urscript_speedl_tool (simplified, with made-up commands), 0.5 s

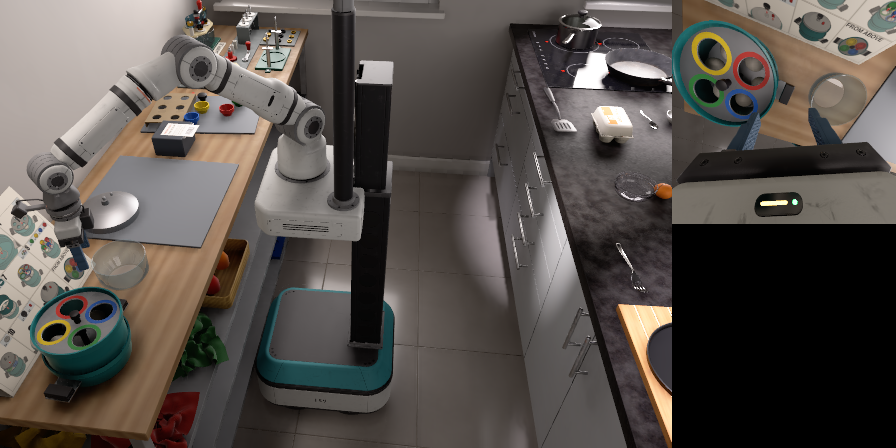R -584 880 912, 0 100 -1, -30 1 95, 66. Base. Camera 1106, -1 66 75, 100 1 0

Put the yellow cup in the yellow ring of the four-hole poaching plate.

speedl(in_tool([-0.103, 0.264, 0.000, 0.00, 0.04, -0.10]), a=5)
rq_move(102)
set_base([0.000, 0.000, 0.000])
